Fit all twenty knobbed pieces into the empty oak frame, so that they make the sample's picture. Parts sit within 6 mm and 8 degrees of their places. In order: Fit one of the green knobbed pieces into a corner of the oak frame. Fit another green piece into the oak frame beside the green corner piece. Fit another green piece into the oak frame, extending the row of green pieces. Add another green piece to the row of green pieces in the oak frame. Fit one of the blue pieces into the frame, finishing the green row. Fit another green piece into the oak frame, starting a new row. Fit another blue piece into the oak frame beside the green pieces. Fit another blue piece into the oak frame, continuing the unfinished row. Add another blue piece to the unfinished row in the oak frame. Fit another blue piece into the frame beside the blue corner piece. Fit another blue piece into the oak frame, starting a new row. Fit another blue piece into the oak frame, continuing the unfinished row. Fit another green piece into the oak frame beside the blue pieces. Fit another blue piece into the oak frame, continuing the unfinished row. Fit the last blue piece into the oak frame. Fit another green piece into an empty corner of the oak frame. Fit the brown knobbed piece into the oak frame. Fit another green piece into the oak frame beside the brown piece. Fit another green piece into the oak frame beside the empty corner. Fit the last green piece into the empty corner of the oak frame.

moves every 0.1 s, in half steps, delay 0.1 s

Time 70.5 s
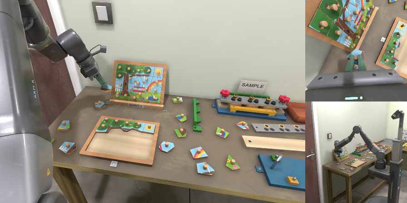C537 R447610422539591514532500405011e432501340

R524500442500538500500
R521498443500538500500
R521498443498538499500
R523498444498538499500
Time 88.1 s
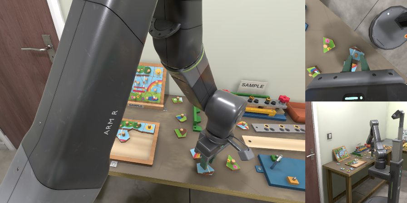C537 R545628335500600500419500441023e500492313

hold
R498512499
R498522499
R498524499
R498518499
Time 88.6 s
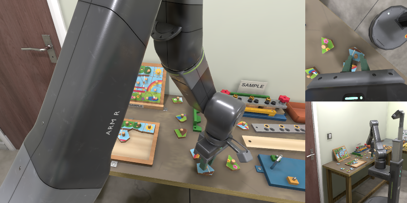C537 R545631335500600500419500441023e501493315

R496510498
R498502499
hold
R498498499500500500477
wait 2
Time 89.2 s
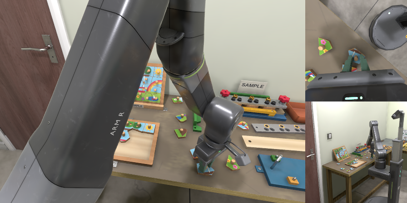C537 R545634335499600500419500441023e502495316

hold
hold
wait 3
R498478499
R498460499501498498500
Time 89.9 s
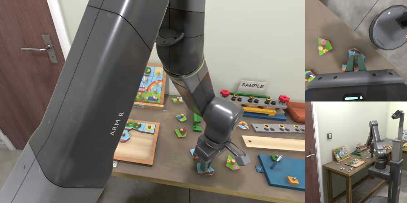C537 R545634335499600500419500441011e502495316

R496452500501488498500
R492456502500476500500
R486468506498468499500
R478484511498464499500
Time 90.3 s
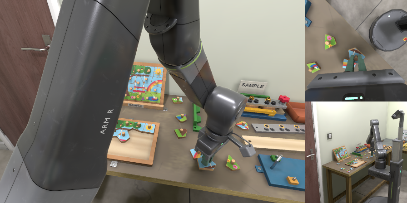C537 R545626335500600501423501436011e497490312

R472494515500462500500
R468498517500462500500
R463500519500462500500
R463500519500462500500
